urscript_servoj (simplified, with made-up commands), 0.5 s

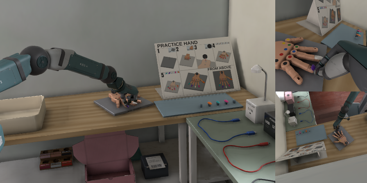R joints -57 71 48 19 40, 469 698 40, -22 38 -90, 89 45 -3, 0, tips 15 39 124, 17 51 125, 7 43 71. Torso joints 568. Base. Camera 718 -734 591, -13 94 -32, 99 12 -6
servoj([-0.9998, 1.2312, 0.8316, 0.3367, 0.6945])
rq_move(255)
set_thumb([0.015, 0.039, 0.124])
set_index([0.017, 0.051, 0.125])
set_middle([0.007, 0.043, 0.071])
set_torso([0.568])
set_base([0.000, 0.000, 0.0000])

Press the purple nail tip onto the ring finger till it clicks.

servoj([-0.9992, 1.2219, 0.8303, 0.3469, 0.6941])
set_thumb([0.015, 0.042, 0.124])
set_index([0.017, 0.049, 0.125])
set_middle([0.007, 0.043, 0.072])
